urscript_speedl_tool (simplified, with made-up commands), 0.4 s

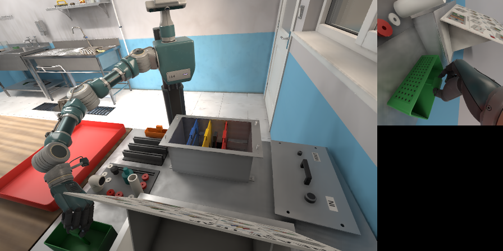R -360 499 227, -16 78 -60, 96 -1 -27, 15, tips 15 24 124, 16 66 125, 7 44 72, -10 40 64, -21 39 58. Base. Camera 587, -5 58 81, 100 9 0

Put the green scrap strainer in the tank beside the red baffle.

speedl(in_tool([-0.017, 0.007, -0.092, -0.09, 0.01, -0.08]), a=5)
rq_move(254)
set_thumb([-0.001, 0.003, -0.001])
set_index([0.000, -0.003, -0.002])
set_middle([0.000, 0.000, -0.010])
set_ring([0.000, 0.000, -0.010])
set_little([0.002, 0.002, -0.008])
set_base([0.000, 0.000, 0.000])
